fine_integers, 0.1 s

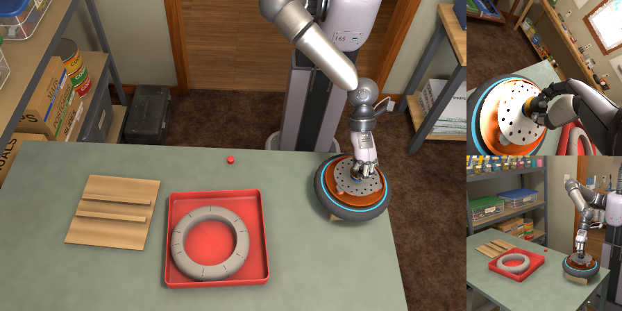R 566 -5 166, -2 0 -100, 99 17 -2, 27, tips 11 21 104, 20 61 105, 5 60 105, -8 34 52. Base. Camera 1128 -301 984, -58 -3 -81, -5 100 0
56581,-514,16586,-20147,-23941,192,2670,1096,2147,10380,2014,6135,10499,501,6018,10516,-799,3415,5183,0,0,0

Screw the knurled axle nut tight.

56662,-501,16622,-26965,-16149,34,1150,1518,3846,9880,1907,5145,10302,500,4921,10117,-799,3414,4983,7,-12,-1
